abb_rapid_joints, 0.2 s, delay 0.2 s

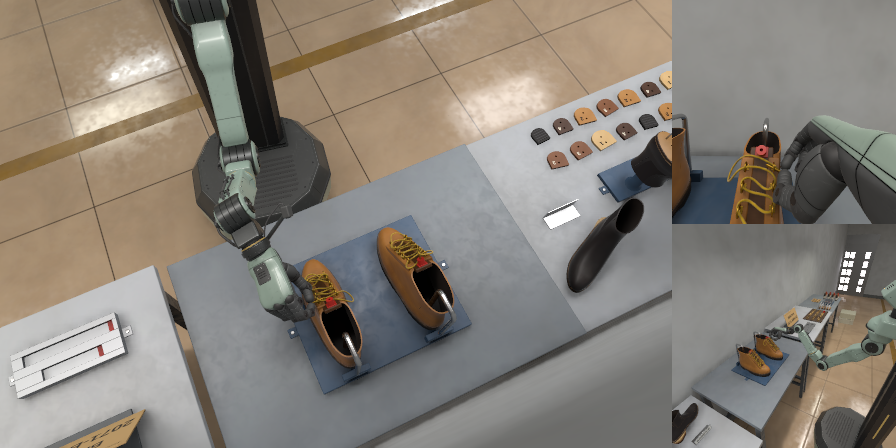R joints 2 36 100 22 -73 21, 811 93 163, 37 53 -76, 93 -18 33, 0, tips 22 47 129, 25 67 132, 8 52 89, -13 48 80. Torso joints 460. Camera 1082 100 1236, -38 8 -92, 23 97 -2
MoveAbsJ [2.4,35.8,100.4,21.5,-73.2,21.2], vmax, fine, tool0;
g_MoveTo 0.0;
Set_thumb [22.1,46.6,128.7];
Set_index [24.6,67.3,132.0];
Set_middle [8.1,52.4,89.5];
Set_ring [-13.4,48.2,80.0];
Set_torso [460.0];

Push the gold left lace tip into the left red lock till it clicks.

MoveAbsJ [2.7,35.6,100.3,21.9,-73.1,20.8], vmax, fine, tool0;
Set_thumb [23.1,51.3,126.9];
Set_index [25.8,60.0,128.4];
Set_middle [8.1,52.4,87.5];
Set_ring [-13.4,48.2,78.0];
